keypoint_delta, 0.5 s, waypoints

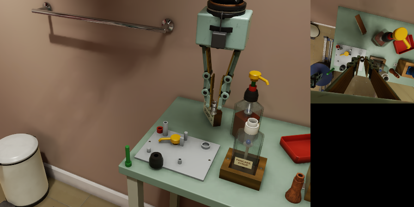R 166 425 722, 0 100 0, 93 0 -37, 18. Camera 600, 0 52 85, 100 0 0

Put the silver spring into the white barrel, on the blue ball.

R562440422503500496493500500
